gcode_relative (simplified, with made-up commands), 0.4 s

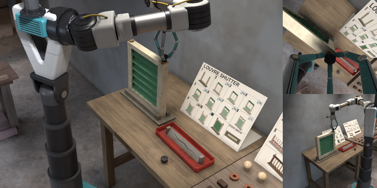R 508 -272 383, 0 0 -100, -25 -97 0, 30, tips 0 -21 198, 19 11 199, -18 11 199. Base. Camera -870 -965 1206, 71 42 -56, 52 -86 0

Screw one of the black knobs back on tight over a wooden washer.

G91 G1 X0.3 Y-0.2 Z0.6 A0.3 B0.1 C39.8 S36.1
M100 (thumb) 0.0 -5.9 0.8
M100 (index) 5.8 2.9 1.3
M100 (middle) -6.3 4.4 1.4
